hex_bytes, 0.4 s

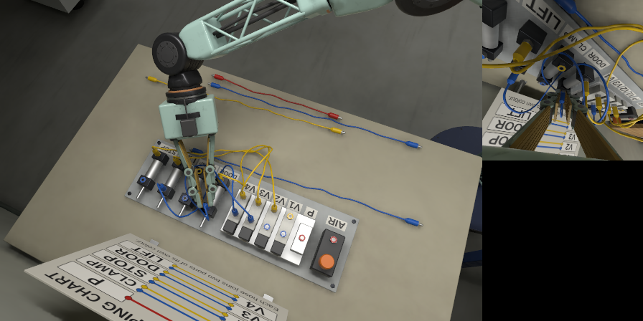R -149 762 215, 7 66 -75, 99 3 13, 12. Camera 839, -7 92 37, 100 8 0

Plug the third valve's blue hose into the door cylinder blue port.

7AF8037AE7F07FE807DF0
